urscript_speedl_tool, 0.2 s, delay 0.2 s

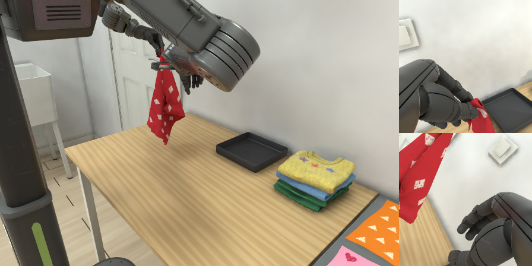R -35 257 914, 7 95 31, 19 -32 93, 22, tips 12 22 105, 18 57 105, 3 57 105, -11 58 102, -23 59 92. L -142 160 1058, 45 80 -39, -81 18 -55, 0, tips 13 -36 105, 17 -45 106, 3 -37 104, -11 -38 102, -23 -40 92. Base. Camera 1311, 0 42 91, 100 1 0

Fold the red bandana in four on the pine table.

speedl(in_tool([-0.019, -0.020, 0.041, -0.02, -0.17, 0.56]), a=5) # right
rq_move(160) # right
set_thumb([0.000, -0.004, 0.000]) # right
set_index([0.000, 0.000, 0.000]) # right
set_middle([0.000, 0.000, 0.000]) # right
set_ring([0.000, 0.000, 0.000]) # right
set_little([0.000, 0.000, 0.000]) # right
speedl(in_tool([0.000, 0.000, 0.000, 0.00, 0.00, 0.00]), a=5) # left
rq_move(254) # left
set_thumb([0.000, 0.000, 0.000]) # left
set_index([0.000, 0.000, 0.000]) # left
set_middle([0.000, 0.000, 0.000]) # left
set_ring([0.000, 0.000, 0.000]) # left
set_little([0.000, 0.000, 0.000]) # left
set_base([0.000, 0.000, 0.00])
